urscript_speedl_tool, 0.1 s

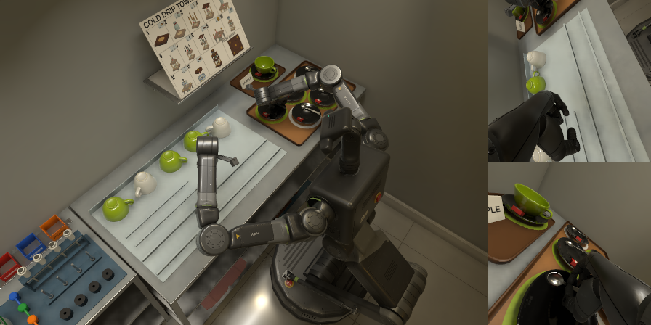R 168 1264 1261, 14 98 16, 64 -21 74, 0, tips 18 37 106, 19 53 107, 7 44 68, -10 41 61, -21 40 55. L -145 1127 725, -32 87 -37, -21 -44 -87, 13, tips 17 -27 107, 17 -67 108, 6 -43 74, -10 -40 66, -21 -39 60. Base. Camera 1284, 0 81 58, 100 0 0

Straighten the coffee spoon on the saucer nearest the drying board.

speedl(in_tool([0.000, 0.000, 0.000, 0.00, 0.00, 0.00]), a=5) # right
rq_move(255) # right
set_thumb([-0.001, -0.010, 0.000]) # right
set_index([0.000, 0.000, 0.000]) # right
set_middle([0.000, 0.000, 0.000]) # right
set_ring([0.000, 0.000, 0.000]) # right
set_little([0.000, 0.000, 0.000]) # right
speedl(in_tool([0.000, 0.000, 0.000, 0.00, 0.00, 0.00]), a=5) # left
rq_move(220) # left
set_thumb([0.000, 0.000, 0.000]) # left
set_index([0.000, 0.000, 0.000]) # left
set_middle([0.000, 0.000, 0.000]) # left
set_ring([0.000, 0.000, 0.000]) # left
set_little([0.000, 0.000, 0.000]) # left
set_base([0.000, 0.000, 0.00])
